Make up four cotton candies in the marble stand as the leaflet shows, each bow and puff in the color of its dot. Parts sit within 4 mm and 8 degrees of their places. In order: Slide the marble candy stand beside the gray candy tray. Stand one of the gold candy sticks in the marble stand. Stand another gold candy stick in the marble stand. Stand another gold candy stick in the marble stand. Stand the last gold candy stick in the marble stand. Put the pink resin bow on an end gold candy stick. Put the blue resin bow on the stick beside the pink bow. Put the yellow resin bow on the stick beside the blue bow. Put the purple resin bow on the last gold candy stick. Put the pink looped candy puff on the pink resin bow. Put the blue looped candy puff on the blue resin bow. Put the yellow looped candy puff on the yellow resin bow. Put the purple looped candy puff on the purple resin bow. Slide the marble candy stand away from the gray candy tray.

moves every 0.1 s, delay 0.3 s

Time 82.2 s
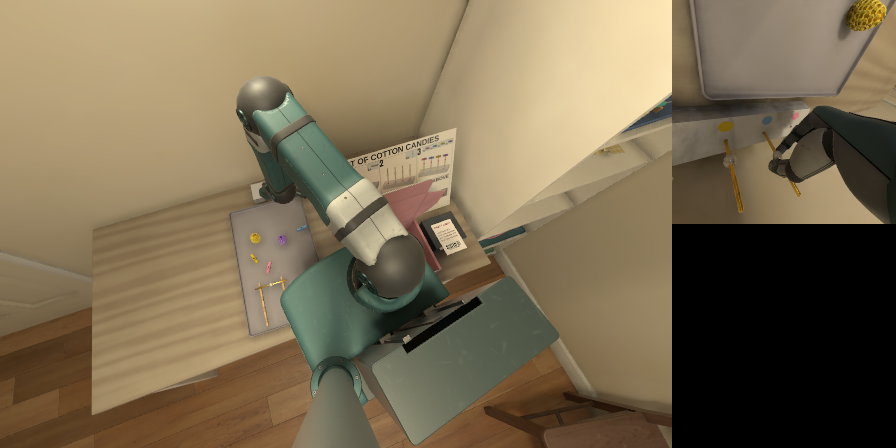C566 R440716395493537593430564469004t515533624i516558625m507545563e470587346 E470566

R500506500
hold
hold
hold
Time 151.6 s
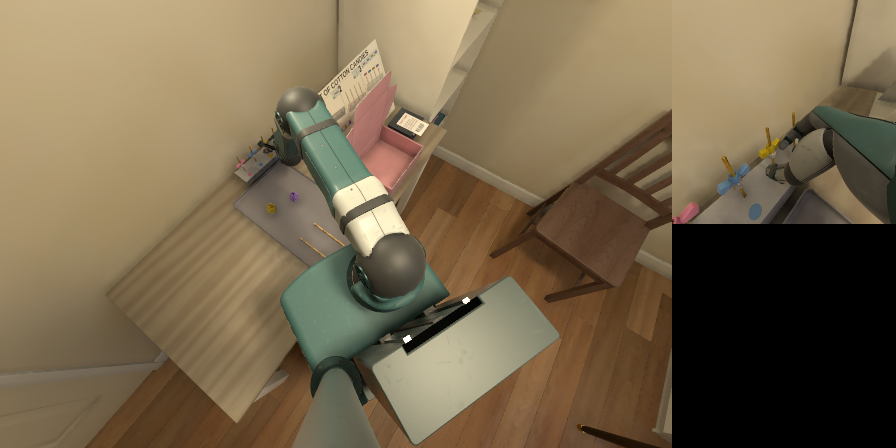C566 R432715432432571518524500597016t515525625i515569626m507544574e483602359 E470566

R503477498500501500500
R514483489499501500500
R527490479499502499500
R535496472499503499500
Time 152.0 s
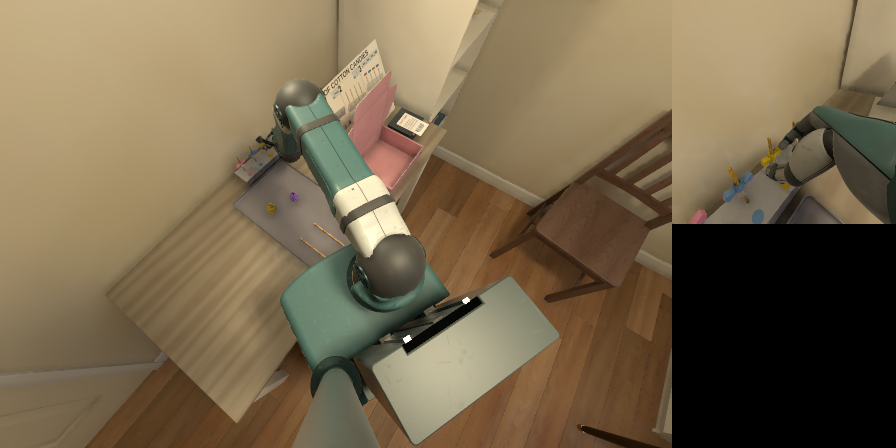C566 R432708432432571518524499597016t515525625i515569626m507544574e483596358 E470566

R539501467499503499500
R541505465499504499500
R540507463499504498500
R541508461499503498500
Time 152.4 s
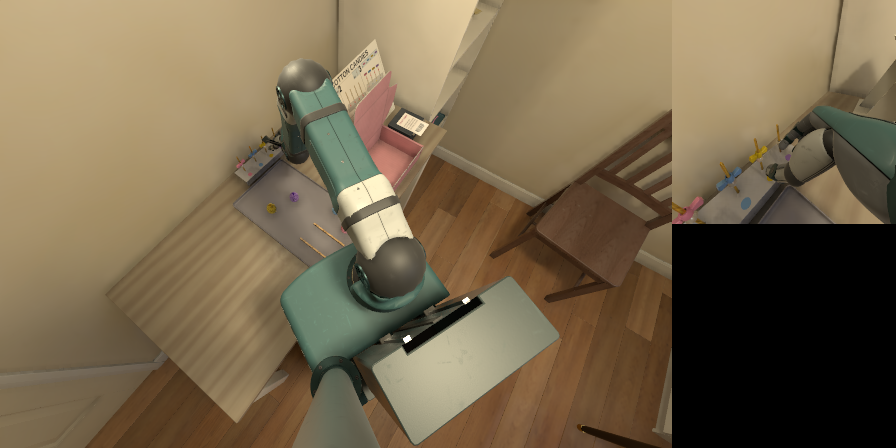C566 R442703425433571519528500596016t515525625i515569626m507544574e487586357 E470566

R541509460498503498500
R541510459498504497500
R541511459498504497500
R543511459498504496500
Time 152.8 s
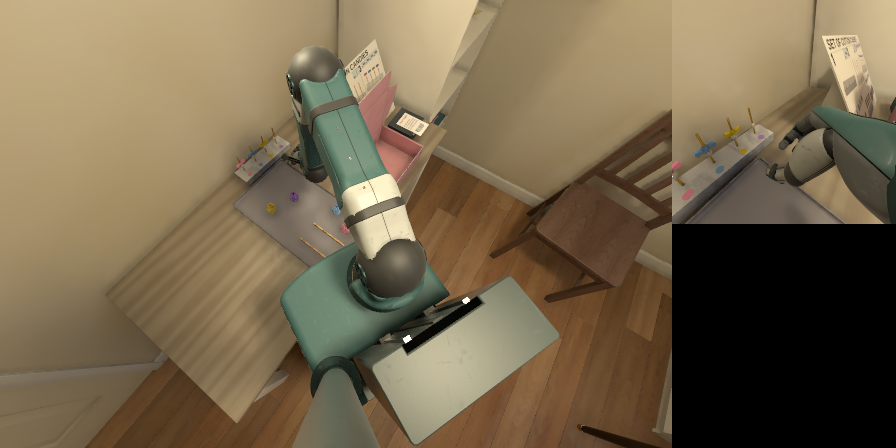C566 R461706409436573522533501594016t515525625i515569626m507544574e492582358 E470566

R544511460498505495500
R545512461498505495500
R546513462498506494500
R547513464497506493500
